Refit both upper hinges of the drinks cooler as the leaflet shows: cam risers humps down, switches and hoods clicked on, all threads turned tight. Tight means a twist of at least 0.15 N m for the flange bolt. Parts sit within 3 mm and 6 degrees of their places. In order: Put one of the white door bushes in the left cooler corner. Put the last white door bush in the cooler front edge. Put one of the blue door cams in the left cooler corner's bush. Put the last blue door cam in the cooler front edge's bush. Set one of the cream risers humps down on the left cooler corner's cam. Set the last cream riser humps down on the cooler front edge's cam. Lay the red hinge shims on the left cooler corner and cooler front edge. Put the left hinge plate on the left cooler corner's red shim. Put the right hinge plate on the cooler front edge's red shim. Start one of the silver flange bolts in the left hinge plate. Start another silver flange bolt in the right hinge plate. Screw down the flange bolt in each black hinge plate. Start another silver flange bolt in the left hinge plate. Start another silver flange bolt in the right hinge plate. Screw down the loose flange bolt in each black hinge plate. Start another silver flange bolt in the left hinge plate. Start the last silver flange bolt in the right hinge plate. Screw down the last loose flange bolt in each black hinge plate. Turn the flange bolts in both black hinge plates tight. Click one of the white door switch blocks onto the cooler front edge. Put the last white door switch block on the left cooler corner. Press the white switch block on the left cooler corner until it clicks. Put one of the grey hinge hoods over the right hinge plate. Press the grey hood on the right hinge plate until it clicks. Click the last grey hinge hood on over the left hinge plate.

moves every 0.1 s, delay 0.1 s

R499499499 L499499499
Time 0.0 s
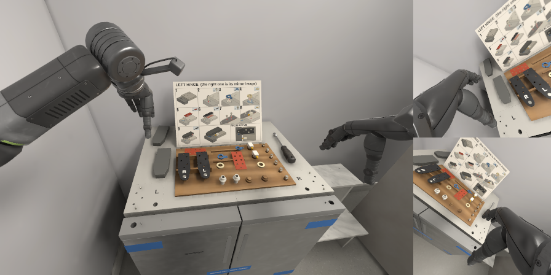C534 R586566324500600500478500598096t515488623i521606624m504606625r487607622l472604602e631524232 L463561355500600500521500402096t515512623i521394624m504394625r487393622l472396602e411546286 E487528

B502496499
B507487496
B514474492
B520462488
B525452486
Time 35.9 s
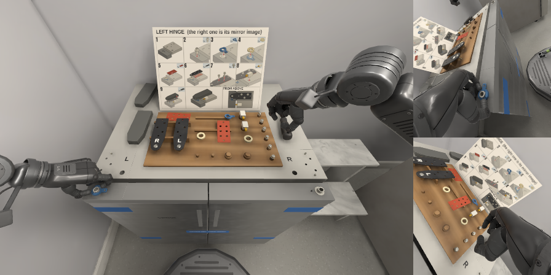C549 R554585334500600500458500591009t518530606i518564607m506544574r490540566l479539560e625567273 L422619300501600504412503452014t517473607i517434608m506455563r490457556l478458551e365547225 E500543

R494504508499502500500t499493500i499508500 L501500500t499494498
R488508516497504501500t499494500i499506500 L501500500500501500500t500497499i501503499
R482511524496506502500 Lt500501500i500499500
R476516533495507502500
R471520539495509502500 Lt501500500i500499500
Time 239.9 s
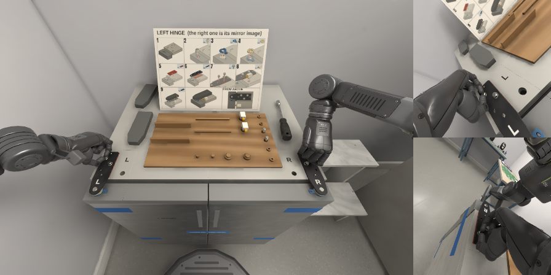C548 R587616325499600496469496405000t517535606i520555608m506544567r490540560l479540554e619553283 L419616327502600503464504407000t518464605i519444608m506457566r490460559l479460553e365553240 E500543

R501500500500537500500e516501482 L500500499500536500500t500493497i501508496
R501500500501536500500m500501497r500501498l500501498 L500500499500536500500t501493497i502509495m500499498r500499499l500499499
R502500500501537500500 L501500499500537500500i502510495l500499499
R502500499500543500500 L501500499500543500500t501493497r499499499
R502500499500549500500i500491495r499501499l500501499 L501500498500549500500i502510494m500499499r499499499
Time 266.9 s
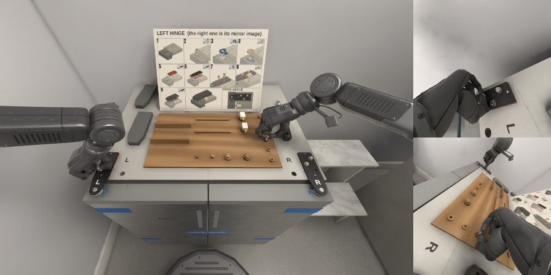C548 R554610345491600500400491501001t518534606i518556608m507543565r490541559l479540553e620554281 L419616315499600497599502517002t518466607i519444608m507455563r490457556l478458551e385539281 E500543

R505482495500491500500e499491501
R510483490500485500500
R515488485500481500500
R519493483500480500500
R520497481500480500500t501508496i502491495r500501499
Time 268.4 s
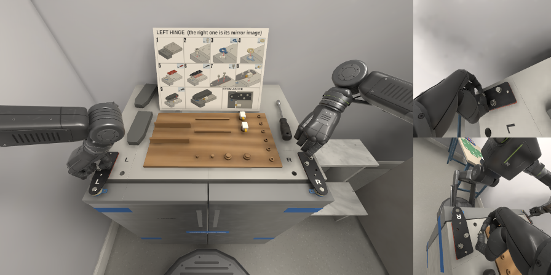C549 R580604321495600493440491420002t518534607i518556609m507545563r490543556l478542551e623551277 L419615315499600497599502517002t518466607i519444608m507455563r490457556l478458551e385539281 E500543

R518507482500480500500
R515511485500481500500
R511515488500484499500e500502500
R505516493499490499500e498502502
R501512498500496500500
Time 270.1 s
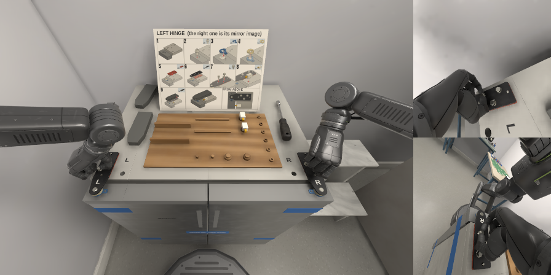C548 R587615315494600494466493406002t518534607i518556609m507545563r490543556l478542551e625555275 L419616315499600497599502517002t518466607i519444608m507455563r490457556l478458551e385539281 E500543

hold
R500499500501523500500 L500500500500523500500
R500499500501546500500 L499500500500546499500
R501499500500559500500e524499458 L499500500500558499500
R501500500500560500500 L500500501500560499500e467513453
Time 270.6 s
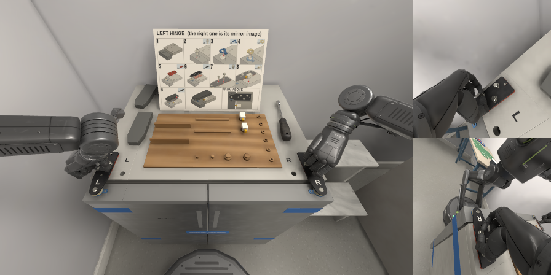C548 R586616315493600498425493434002t518534607i518556609m507545563r490543556l478542551e631556265 L419616315498600497595501468002t518466607i519444608m507455563r490457556l478458551e379539274 E500543

R501500500500560500500 L500500501501560500500t500494497i502508495e466527442
R501500500500560500500 L500500501501560500500t500497499i501506497m500501501r500500501l501501501
R501500500500558501500 L500500501501558500500t500498499i501505497m500501503r500501502l501501503
R502500499500556500500 L500500501501556500500m500501504r500501503
R502500499500550500500 L500500500501549500500
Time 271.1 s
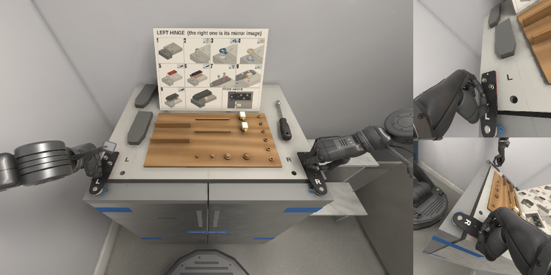C548 R587615316494600504402494518002t517534607i518556609m507545563r490543556l478542551e638554244 L419615316497600499533500406002t518466607i519444608m507456565r490458557l478459552e367548249 E500543

R501500499500544500500 L500500500501544499500m500500502r500501502l501501502
R501500498501540500500t500509495 L501500500500540499500
R501500498501537500500 L500500500500537499500
R501500498500536500500 L500500500500536500500
R501500498500534501500 L500500501501534500500
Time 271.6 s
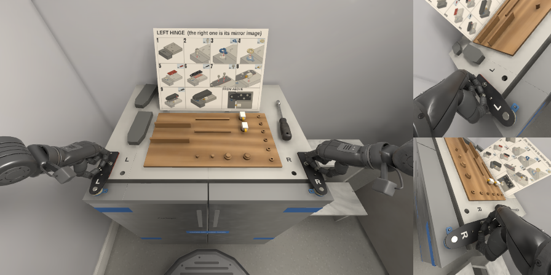C548 R588615316500600507444494583002t517534606i518557609m507545563r490543556l478542551e640553227 L419615317498600501456500410002t518466607i519444608m507456568r490459560l479460555e365554232 E500543

R500500498500535500500 L500500501501534499500
R500500498500537500500 L500500500500536499500
R500500498500539500500 L500500500500539500500
R500500498500542500500 L500500500500542500500
R500500498500548500500e497504544 L501500500500548500500
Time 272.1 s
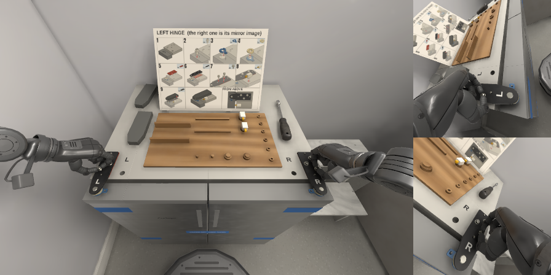C548 R588616316503600506497494600001t517535606i518557609m507545563r490543556l478542551e640553229 L420615317499600503415501448002t518466607i519444608m507456568r490459560l479460555e365553236 E500543

R500500498500555499500 L501500500499554500500
R500500498500559499500 L501500500499558500500
R499500498500560499500 L501500500499560499500
R499500498499559499500 L500500499500560500500e521494552
R498500498499560499500e470497560 L500500499500560500500
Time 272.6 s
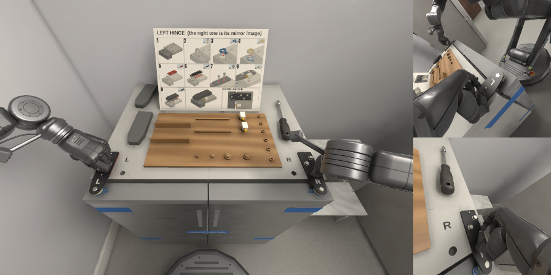C548 R589616315507600501585494552002t517534606i518557609m507545563r490543556l478542551e632557264 L421616316503600502413501548002t519466607i519444608m507456568r490459560l479460555e372549262 E500543

R498500498499560499500e469478552 L500500499500560500500
R498500498499555499500e471471541 L500500499499554500500
R499499498499536499500 L500500500499535501500
hold
L500499501500503501500
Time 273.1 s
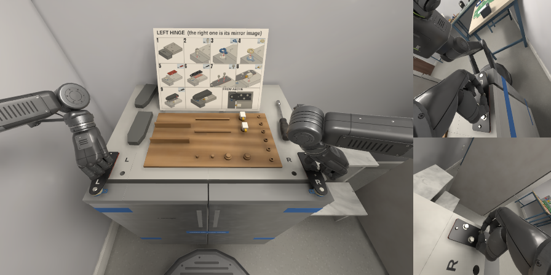C549 R588616314506600495598493483002t517534606i518557608m507545563r490543556l478542551e622549279 L421616315504600499465502594002t519466606i519443608m507456568r490459560l479460555e380547275 E500543

Lt498497499i501506497
Rt500508496
Rt500504498i501495497e499495501 Lt499499499i500503498
R499498499t500499500i500500501 L500498500t501500500i500500499
R500497499502485501500i500501500e503487494 L500497501499485501500t500501500i500499500
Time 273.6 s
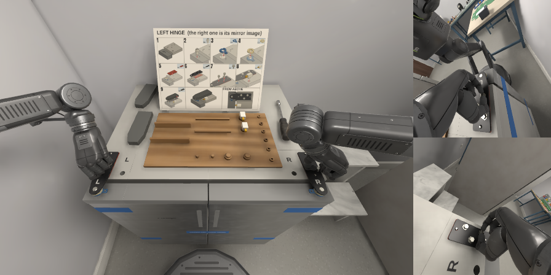C548 R588616314506600495598493482002t517534606i518557608m507545563r490543556l478542551e622549279 L421616315504600499466502594002t518466606i519443608m507456568r490459560l479460555e380547276 E500543

R501496500504463502500t500498500i500502500 L498496501497463502500t500502500i500498500
R501496499504446503500t500497500i500503500 L497497500496446501500t500503500i500498500
R500498499502440502500t500496500i499504500 L498498499497440500500t500503500i500498500e476504458
R501498500501440501500t500498500i499504499m500499504r500499502l501498502 L499499500499439500500t500501500i500498500
R501499501500440500500t500501500m500498507r500497504l500499503 L499499500500439500500i500497500m500500501r500500501l500500501
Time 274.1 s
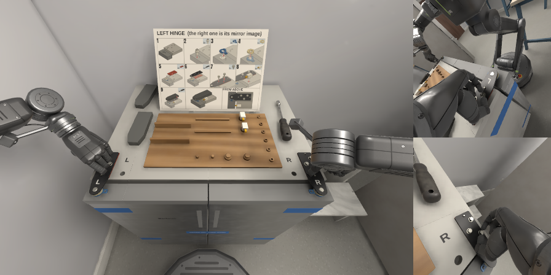C548 R588615315503600502585496553008t517530606i518560609m507545563r490543556l478542551e630546266 L420615316504600498412504547007t519469606i519440608m507456568r490459560l479460555e374548266 E500543

R501499500501442500500m500498507r500498506l501498505 L499499500500442500500t499499500i499498500m500501504r500501503l500500502
R501499500501445500500t501501500m500499507r500499503l500499503 L499498499500446500500m500501505r500502503l500500503
R501499501501450501500r500500502l500500502 L499499499500450500500m500500505r500501503
R501499502500455501500m500500502r500500502l500500502 L499499500501455500500m500500502l500500502
R501499502500459501500m500501502 L500499500501459500500m500500502r500500502
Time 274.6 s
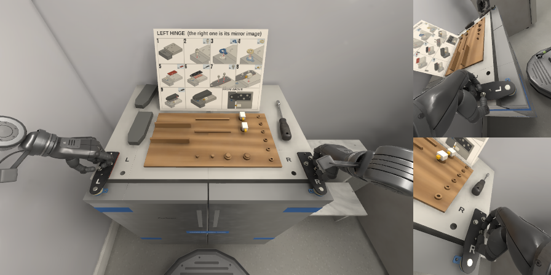C548 R588615315501600503499497600006t518531606i518563608m507543573r490540562l478540556e640554231 L419615317503600501414504449007t518469606i518438608m507456573r490460564l479460558e365553237 E500543

R501499502501461501500r500500502 L500499500500461500500l500500501
R501499502501462501500r500500502l501500502 L500500500500462500500r500500502
R501499502500463501500r500500502 L500500500500462500500l500501501
R500499502500463500500r500500502 L500500500500462500500
R499500502500461500500l500499501 L499500500500462500500
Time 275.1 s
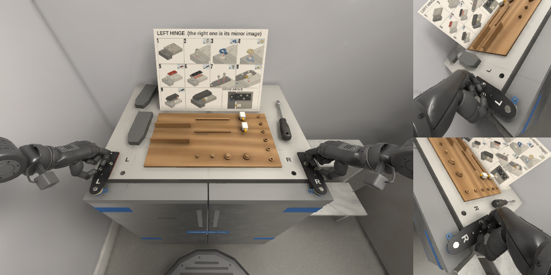C548 R588615316498600502438497579007t518531606i518563608m507544574r490540565l479540559e640554229 L419615316501600503463504407007t518469606i518438608m507457574r490460566l478461559e364554229 E500543

R499500501500459500500 L499500500500460500500
R498499501500459501500 L499499501500459500500
R498499501500455501500e496491537 L499499501500454500500
R498501500500451501500 L499500500500451500500i500501500e508490554
R498501500500446500500t500505500i501495500e487488553 L500501500500446501500t500495500i501505500
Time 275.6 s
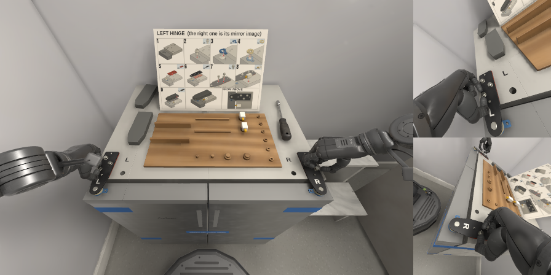C548 R587615316496600500403496524007t518531606i518563608m507544574r490540566l478539560e639552241 L419615316500600504528504404007t518469606i518438608m507457574r490460566l478461559e365553238 E500543

R498502500500443500500 L499501500500442501500
R499500500500440500500i501495500 L500501499499440501500i501505500
R499500499500440500500t499498500i500495500e475493552 L500500499499439501500t500502500i500505500
R498499498500439500500i500497500 L500501499498439501500i500505500e533495553
R498499498500440500500t500501498i500498498m500500499r500500499l501500499 L500501499499439500500t501500499i500501499e529492541
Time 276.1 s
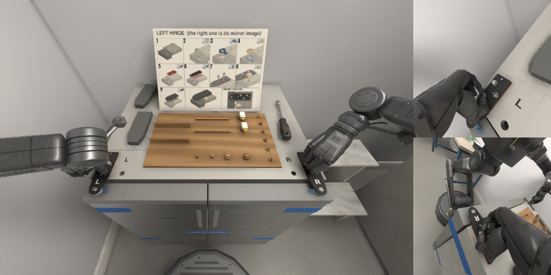C548 R587615315497600497428496431001t518534606i518557608m507544574r490540566l478539560e630548266 L419615315496600502596504472001t517466607i519444608m507457574r490460566l478461559e375550270 E500543

R499500498500460499500t501503498i501497497m500500497r500500497l501500498 L501500499499460500500t501496498i501502498m500500498r500499498l501499499
R500500499500491499500t501505498i501496497l501500497 L501500499499491500500t501495498m500500497r500500497l501500497
R501499500500525499500i501496499m500500497r500500497 L499499499499524500500t501495498i501504498
R501499500500549499500m500500497r500500497l500500497e519503471 L498500499499547500500i500505498m500500497r500500497l500500497e482496475
R501500500500560500500m500500497 L498500499499559500500t501494498i501506498m500500497r500500497
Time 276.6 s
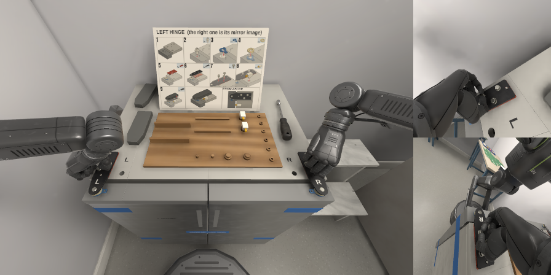C549 R587615315498600496437496422000t517535605i519556607m507544570r490540562l479539557e627547271 L419615315496600501599504485000t518466606i519445607m507457571r491460563l479461557e380547275 E500543

R501500500500564500500t501505499i501494498m500500497r500501497l500501498 L498500499499564500500i501506497m500500497l500499498
R501501500500564500500t501505498i501493497m500500497l500501498e525505444 L498501500500564499500t500493497m500500497r500500497l500499498
R502501500500562500500t501506498m500500497r500501498 L499501500500562499500t500491496i501508496m500500497l500499498
R502501499501558500500i501492496r500501498l500501498 L499501500500558500500m500500497l500499498
R501501499501552500500t501507497i501492495m500500498 L499500500500553500500t500490495i501509495m500500497r499499498l500499498
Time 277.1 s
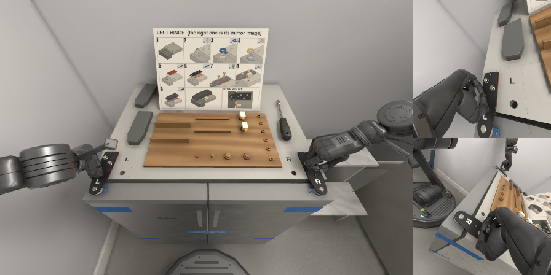C548 R587615316496600500401496517000t517535606i519556608m507544566r490541559l478540553e638550245 L419615316499600503535503406000t518465606i519445608m507457566r491460559l479459553e366551244 E500543

R501501499500548500500 L499501500500548500500
R501501498500545500500t501509496i501490494m500501498r500501498l500501499 L499501500501545499500
R501501498500542500500 L498501500501541499500m500499499r500499498l500499499
R501501498501539500500 L498501500501538499500
R500501498500537500500 L498501500500537500500
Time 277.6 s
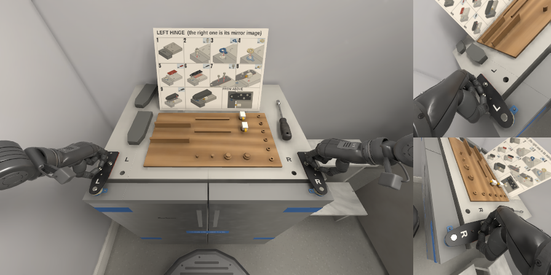C548 R588615316498600502435497576000t517536606i518556608m507545564r490542557l478542552e640554231 L419615316501600503467504406000t518465606i518444608m507456564r490459557l478458552e364554230 E500543

R500501498500538500500 L498501500500538499500
R500501498500538500500 L499501501500538499500i502511494m500499499r500498499
R500501498501538500500 L499501501500538499500
R500501498501540500500 L499501501500540499500
R500501498500544500500 L499501501500544499500e504492535
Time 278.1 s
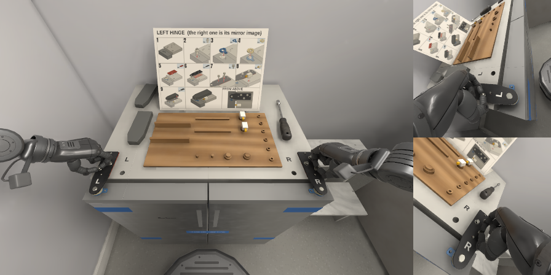C548 R588615315500600504501496600000t517536606i518556608m507545564r490542557l478542552e640554231 L420615316503600501413503451000t518465606i519444608m507455563r490457556l478458551e365553238 E500543

R499501498500549500500 L499501500500548499500
R499501498500554500500e488485566 L500501500500554499500e513489551
R499501498500558499500 L500501500500558499500
R499501498500562499500 L500501500500562499500
R499501498500565499500e468495569 L500501499500564499500e526495554
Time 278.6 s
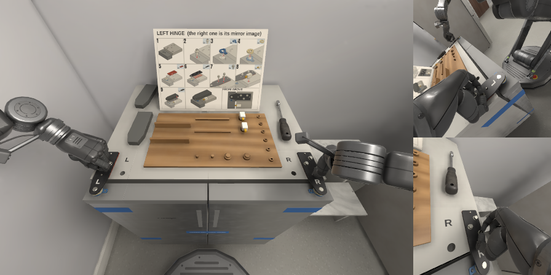C548 R588615315502600503574496567000t517536606i519556608m507545563r490542557l478542552e636549254 L420615316504600498405504531000t518465606i519444608m507455563r490457556l478458551e369549256 E500543

R498502498500565499500e468495557 L500501499500565500500
R498501499499560499500e470490544 L500501499500560500500e528490543
R498501499499539499500 L500500499499539499500
R499501499500517500500 L500500500499517499500
Lt500491496
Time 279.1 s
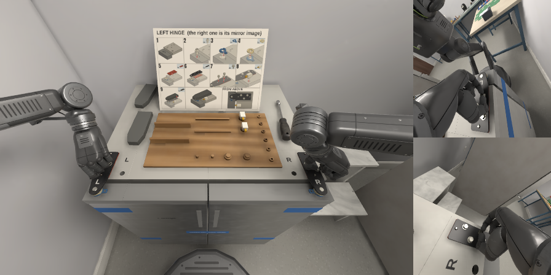C549 R588615314504600499598495482000t517536605i519556608m507545563r490542557l478542552e622546278 L420615315501600495466505594000t518465606i519444608m507455563r490457556l478458551e382546278 E500543

hold
hold
R499500499t501504498i501495497e499495501 L500499500t500496498i501506497
R499499499500496500500t500499500i500499500e499490500 L500499500500495500500t501500500i500501500
R500499500500477500500i500501500e503487493 L500498501501476500500t500501500i500499500
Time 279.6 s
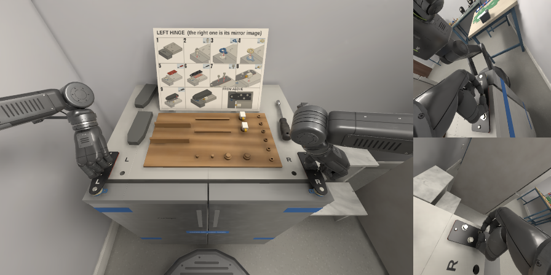C549 R588615314504600499598496482000t517535605i519556608m507545563r490542557l478542552e622545278 L420615315501600495466505594000t517465606i519444608m507455563r490457556l478458551e382546278 E500543

R501499500500455500500t500498500i500502500 L500498501501455500500t500502500i500498500
R501499499500443500500t500497500i500503500 L499499501501443499500t500503500i500498499e475505461
R501498499500440500500t500497500i500503500 L499499501500439499500t500504500i500497499
R501499500501440501500i500503500 L499498501500439499500t500502500i499497500
R501499501501440501500i499504500m500499505r500499502l500500502 L499498501500440500500i499497500
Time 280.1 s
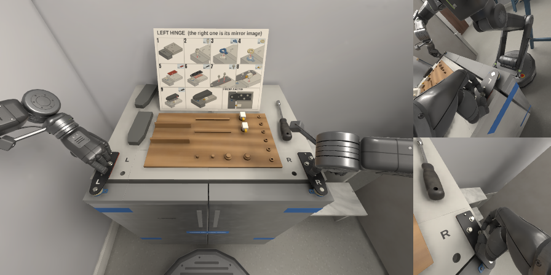C548 R588615315503600502581496559005t517532605i519559608m507545563r490542557l478542552e630543265 L420615316503600498408504539006t517468606i518440608m507455563r490457556l478458551e373548264 E500543

R501499501501443500500t500500501m500498507r500498507l501498505 L500498500501443500500i499497500m500501502r500501501l500501501
R500499501501446500500m500498508l500499504 L500499499501447500500i500498500m500501505r500501502
R500499501501451501500m500500506r500499503 L499499499501452500500m500501506r500502506l500502503
R501499501501456501500r500500502l500500502 L499499500500457500500m500500506r500501504l501502506
R501499502500460501500r500500502 L499499500500460499500m499500506r500502507l501501504
